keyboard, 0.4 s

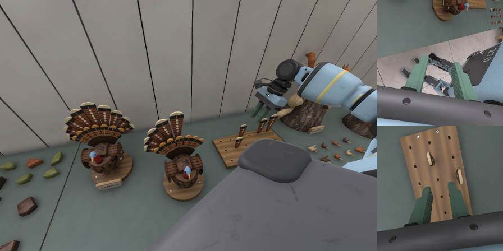R 297 392 497, -32 94 -9, -26 0 96, 26. L -355 172 -60, 54 71 45, 84 -49 -24, 37. Base. Head -40 42. Camera 581, 0 66 75, 100 0 0

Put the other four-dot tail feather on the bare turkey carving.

R> d81 f10 w47 i3 l10
